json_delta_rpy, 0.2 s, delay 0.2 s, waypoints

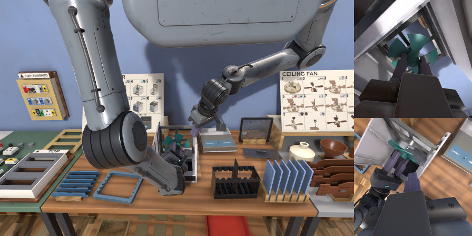R 243 -30 207, 36 23 -90, 54 -84 0, 0. L 283 40 115, 98 -20 0, 14 69 71, 30. Base. Camera -417 140 608, 89 -14 -44, -17 -99 -3

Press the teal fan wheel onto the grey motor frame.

{"right": {"position": {"x": 0.0, "y": 0.0, "z": -8.0}, "rotation": {"roll": -0.2, "pitch": 0.2, "yaw": 0.0}}, "left": {"position": {"x": 5.9, "y": -1.0, "z": 0.0}, "grip": 0.22}, "base": {"forward": 0.1, "left": 0.2, "turn_left": 0.0}}
